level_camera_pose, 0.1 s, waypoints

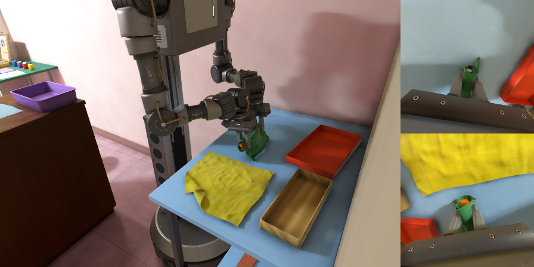R 150 562 878, 15 98 -11, -79 18 58, 21. L 235 563 1009, 14 98 -11, 79 -18 -59, 20. Base. Camera 623, -3 49 87, 100 7 0
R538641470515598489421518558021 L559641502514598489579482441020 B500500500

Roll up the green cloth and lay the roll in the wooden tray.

R542635467517598489421521557012 L563635499517598488579479442010 B500500501
